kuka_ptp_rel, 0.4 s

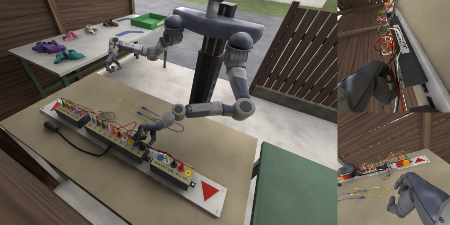R joints 98 51 -58 78 104 -89 -5, 398 -431 921, 8 82 -57, 100 -9 0, 11, tips 18 28 106, 18 65 108, 7 43 75, -10 41 66, -22 39 59. L joints 33 63 -93 79 -8 -29 12, 696 92 876, 84 29 -45, -40 91 -15, 2, tips 17 -34 107, 19 -56 107, 7 -45 62, -10 -43 56, -22 -42 51. Torso joints 513. Base. Camera 953 408 1482, -59 -41 -70, -61 79 6

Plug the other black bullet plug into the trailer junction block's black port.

R: PTP_REL {A1 -0.08, A2 0.03, A3 -0.01, A4 -0.04, A5 -0.02, A6 0.05, A7 0.03}
R: GRIP(11.3)
L: PTP_REL {A1 -0.08, A2 3.53, A3 -2.29, A4 -0.78, A5 8.87, A6 1.51, A7 -0.63}
L: GRIP(0.0)
L: SET_thumb({thumb_x -0.1, thumb_y -2.0, thumb_z -1.0})
L: SET_index({index_x -0.1, index_y 1.9, index_z -0.1})
